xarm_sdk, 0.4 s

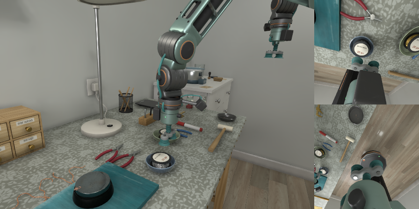R 533 2 330, 0 0 -100, 0 -100 0, 40. L 405 451 81, 1 0 -100, 73 -69 1, 40. Camera -75 607 336, 93 -23 -28, -23 -97 4
right.set_servo_cartesian([532.7, 2.3, 330.3, 180.0, 0.1, 0.0])
right.set_gripper_position(850)
left.set_servo_cartesian([404.5, 450.6, 81.0, 179.5, -0.3, 46.7])
left.set_gripper_position(850)

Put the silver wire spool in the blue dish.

right.set_servo_cartesian([532.4, 2.2, 330.6, 180.0, 0.0, 0.0])
left.set_servo_cartesian([359.7, 423.5, 139.9, 179.5, -0.1, 46.7])
